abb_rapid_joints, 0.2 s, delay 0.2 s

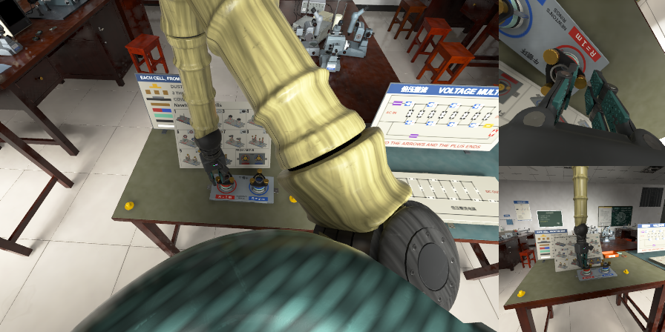R joints 123 2 -2 121 -3 -2 14, 578 -248 83, -1 0 -100, 23 97 -1, 24. Torso joints 808. Base. Head -38 54. Camera 109 -47 833, 47 -36 -81, -62 -79 0
MoveAbsJ [122.9,2.2,-1.6,120.9,-3.0,-2.4,13.7], vmax, fine, tool0;
g_MoveTo 23.6;
Set_torso [807.6];
Set_base [0.0,0.0,0.0];
Set_head [-38.0,53.7];

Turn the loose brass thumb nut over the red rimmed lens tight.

MoveAbsJ [123.1,3.0,-1.9,123.0,-3.3,-0.6,13.3], vmax, fine, tool0;
g_MoveTo 22.9;
Set_base [0.1,0.0,0.1];
